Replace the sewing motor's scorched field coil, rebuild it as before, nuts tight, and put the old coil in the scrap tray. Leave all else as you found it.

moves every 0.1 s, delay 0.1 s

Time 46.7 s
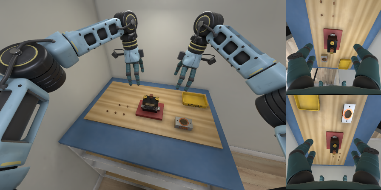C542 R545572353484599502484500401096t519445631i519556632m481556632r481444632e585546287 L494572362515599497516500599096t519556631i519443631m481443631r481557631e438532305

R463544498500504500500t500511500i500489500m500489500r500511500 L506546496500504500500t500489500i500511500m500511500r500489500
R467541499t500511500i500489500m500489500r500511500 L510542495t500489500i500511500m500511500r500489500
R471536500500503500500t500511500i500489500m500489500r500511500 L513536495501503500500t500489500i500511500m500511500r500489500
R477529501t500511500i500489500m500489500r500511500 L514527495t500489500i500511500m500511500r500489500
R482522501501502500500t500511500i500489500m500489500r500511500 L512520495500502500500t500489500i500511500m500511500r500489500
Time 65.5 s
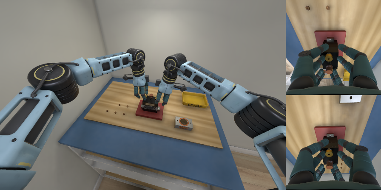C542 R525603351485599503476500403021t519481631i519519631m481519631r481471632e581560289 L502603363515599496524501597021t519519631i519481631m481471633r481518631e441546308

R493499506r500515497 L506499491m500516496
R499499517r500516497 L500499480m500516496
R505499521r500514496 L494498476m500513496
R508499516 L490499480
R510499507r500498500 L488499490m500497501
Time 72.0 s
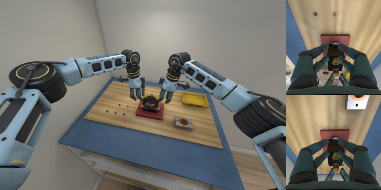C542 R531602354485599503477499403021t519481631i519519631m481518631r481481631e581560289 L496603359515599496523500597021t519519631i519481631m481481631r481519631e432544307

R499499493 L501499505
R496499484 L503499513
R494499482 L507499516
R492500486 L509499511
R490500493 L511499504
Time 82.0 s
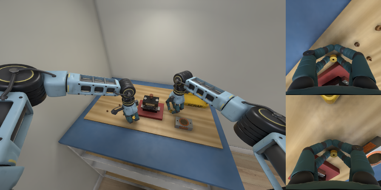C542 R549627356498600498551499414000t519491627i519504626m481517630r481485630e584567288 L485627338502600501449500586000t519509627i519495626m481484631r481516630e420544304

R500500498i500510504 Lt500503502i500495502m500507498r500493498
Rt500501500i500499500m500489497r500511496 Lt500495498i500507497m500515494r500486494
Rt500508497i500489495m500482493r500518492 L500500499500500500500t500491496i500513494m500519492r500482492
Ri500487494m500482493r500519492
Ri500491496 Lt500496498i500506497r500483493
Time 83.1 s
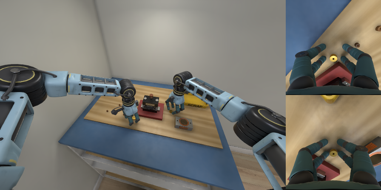C542 R549627356498600499551500414027t519477631i519520630m481522631r481478631e584568288 L485627338501600501449500586051t519535632i519468631m481467632r481533632e421544304

R500493499r500498500 L500492499500504500500t500503499m500496499
R500486498 L500482499500508500500t500499500r500501500
R502475497i500501500 L500469499500514500500
R505466496501499500500 L501460500500519500500
R507467495502496499500 L503456503500523501500e502483496
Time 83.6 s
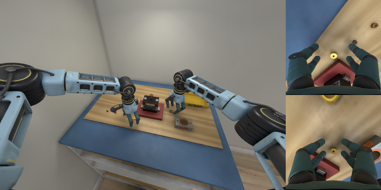C542 R549624355498600499551500414039t519472631i519527631m481528631r481472631e584566287 L485623338501600501455500589072t519544631i519456631m481456631r481544631e420543303

R507473495503491498500 L505457508500524501500
R507482495504486496500 L509462515500524501500
R507486496506483495500 L513467522500524501500
R507488496506482495500 L517472529500524501500
R507489495506481495500 L520476534500524501500
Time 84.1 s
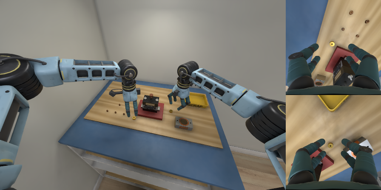C542 R552613354502600503562502422039t519472631i519528631m481528631r481472631e589561286 L487606343501600500487500599072t519544631i519456631m481456631r481544631e422537303

R507489495506481496500 L523480534500524500500
R508490494506481496500 L526484531500523500500
R508490494506481496500 L533491522501517500500
R509490493506481495500 L540498513501510500500
R510490494507482495500 L542506504
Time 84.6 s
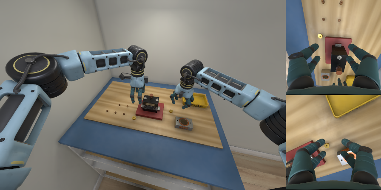C542 R555609353506599514581503441039t519472631i519528631m481528631r481472631e596559283 L497598356500600498519501598072t519544631i519456631m481456631r481544631e438538307

R510490494507482495500 L540511499
R509490494507482495500 L530515497
R509490494506481495500 L520518497
R507492494505483496500 L510520497
R506493495504487497500 L506519497
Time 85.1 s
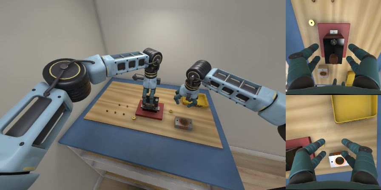C542 R558605351508596525594502465039t519472631i519528631m481528631r481472631e603558278 L511602357500600499523501597072t519544631i519456631m481456631r481544631e453543307

R503496497503491498500 L503514498
R501497498
hold
hold
hold
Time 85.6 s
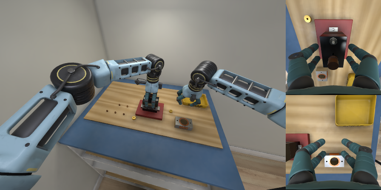C542 R560603350507595530597500478039t519472631i519528631m481528631r481472631e606557275 L513608357500600499523501597072t519544631i519456631m481456631r481544631e455545308

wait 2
L498500498
R499499500
hold
L498499499
hold
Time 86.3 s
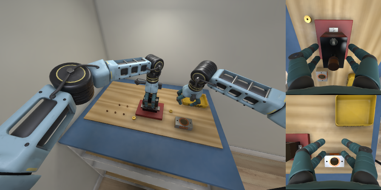C542 R560603351507595530597500478039t519472631i519528631m481528631r481472631e606557275 L513608357500600500523500597072t519544631i519456631m481456631r481544631e454545308

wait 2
R499498498t500491500i500509500m500509500r500491500 Lt500490500i500510500m500510500r500491500
R498497498t500479500i500521500m500521500r500479500 L499499498t500488500i500512500m500512500r500488500
R497496497t500468500i500532500m500531500r500468500 Lt500488500i500512500m500512500
R497495496t500473500i500528500m500527500r500473500 Lt500498500i500504500m500504500r500496500
R496493496t500484499m500518499r500482499 L499500499t500492499i500513498m500513498r500487498
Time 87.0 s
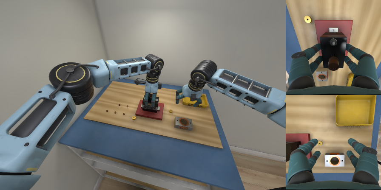C542 R560602350507595530597500477085t519448632i519549632m481550632r481450632e606557275 L513608357500600500523500597053t519534631i519465631m481465631r481535631e454545308

R495492495 Lt500483496i500526494m500525494r500475494
R494491495m500503499 Lt500478494i500533490m500533490r500467490
R494491495
R494490495 L499499499
R494490494 L499497499i500532489r500470490
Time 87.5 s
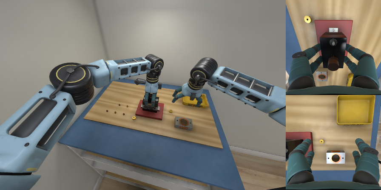C542 R558599349507595530597500477108t519438631i519562631m481562631r481438631e606556276 L513608357500600499523501597050t519532630i519467631m481467631r481533631e454545308

R494490494 L499491498
R494491495 L499484498
R495492496 L499478498
R496494496 L499474499
R497495497 L499471499
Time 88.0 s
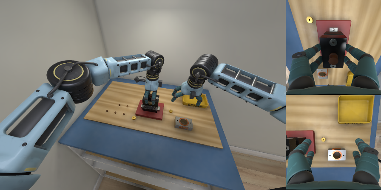C542 R556596347507595530597500477108t519438631i519562631m481562631r481438631e605554276 L513603357500600500523500597049t519532630i519467631m481467631r481533631e454543307

R496496497 L500467499
R490497500 L499456498
R480498502 L498449498
R465499506 L492445500
R452499509 L483450501
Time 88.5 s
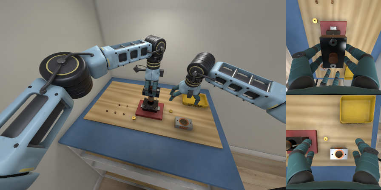C542 R552595347507595530597500477108t519438631i519562631m481562631r481438631e603554277 L513587357500600500523500597049t519532630i519467631m481467631r481533631e455538306

R442499512 L468465505
R436499514 L455480509
R433499514 L445492511
R434501514 L443497511e461496500
R441507511 L443498511
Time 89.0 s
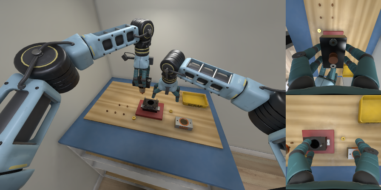C542 R529595353507595529597500477108t519438631i519562631m481562631r481438631e586553287 L498577360500600500523500597049t519532630i519467631m481467631r481533631e448532305

R452516509 L446498510
R470528505 L455498508
R485537502 L467498506
R497538500 L481498503
R501533499
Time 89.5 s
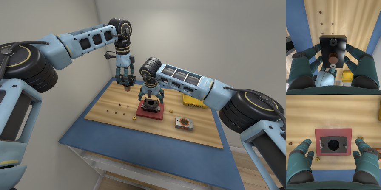C542 R513604356508595530597499477108t519438631i519562631m481562631r481438631e569555292 L479577364501600499523500597049t519532630i519467631m481467631r481533631e434532304

R502526498
R501520497
R501513498
R501506498
hold
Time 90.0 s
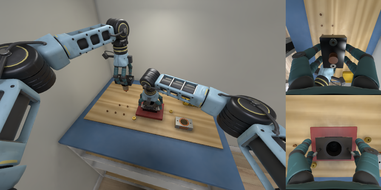C542 R513614356507595530597500477108t519438631i519562631m481562631r481438631e569560291 L478577365500600499523500597049t519532630i519467631m481467631r481533631e432532303

hold
hold
hold
hold
R502499498 L502497497
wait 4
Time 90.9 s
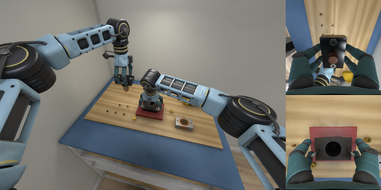C542 R513614356507595530597500477108t519438631i519562631m481562631r481438631e570561291 L478577365500600499523501597049t519532630i519467631m481467631r481533631e432532303

R501499498t500505500i500496500m500496500r500505500 L501498498
R502499498t500512500i500489500m500488500r500512500
Rt500512500r500512500
R501499499t500511500i500490500m500489500r500511500
Rt500499500i500491500m500496500r500500499
Ri500497500m500501500r500498500
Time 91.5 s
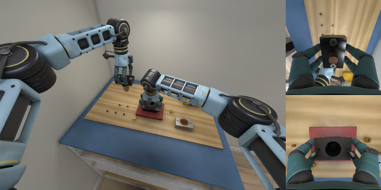C542 R514614356507595530597500478087t519449631i519552632m481551631r481449631e570561291 L478577365500600499523501597049t519532630i519467631m481467631r481533631e433532303

Rt500506501i500494501m500491501r500509501
Rt500520500i500476500m500474500r500528500
Rt500531497i500459495m500458494r500544494
R501497498t500532496i500455492m500454491r500547491
R501490498t500530497i500454492m500453491r500545492
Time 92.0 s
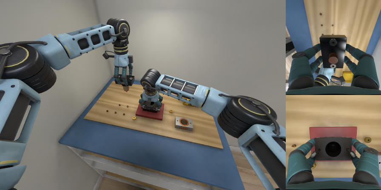C542 R514614356507595530597500477082t519451631i519549632m481549632r481451631e570561291 L478577365500600499523501597049t519532630i519467631m481467631r481533631e433532303

R501482498
R501473498
R501466497m500454491
R501457498
R504449498
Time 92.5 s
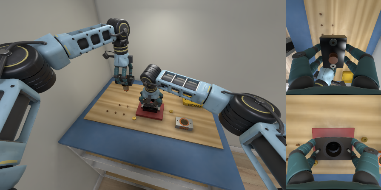C542 R513608356507595530597500477081t519452631i519549632m481549632r481452631e570558291 L478577364500600499523501597049t519532630i519467631m481467631r481533631e432532303

R517451502
R533460506
R552476511
R563491513
R568501515
